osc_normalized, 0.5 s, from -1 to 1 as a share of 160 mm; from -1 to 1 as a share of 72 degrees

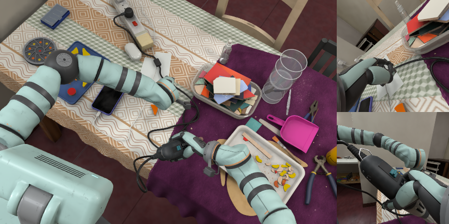R 454 -24 148, -58 47 -66, 44 87 23, 15, tips 9 14 106, 16 45 102, 4 36 94. L 641 127 42, 0 0 -100, -84 -54 0, 0, tips 28 -65 79, 24 -92 102, 4 -34 53. Base. Camera 126 -202 1155, 38 23 -90, 63 -77 7

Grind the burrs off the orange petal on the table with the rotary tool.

[0.000, 0.000, 0.000, 0.000, 0.000, 0.000, 0.99, 0.000, 0.000, 0.000, 0.000, 0.000, 0.000, 0.000, 0.000, 0.000, 0.000, 0.000, 0.000, 0.000, 0.000, 0.000, -0.42, -0.089, 0.452, 0.137, -0.063, 0.015, 0.008, 0.007, -0.014, 0.046, 0.000, 0.000, 0.000]
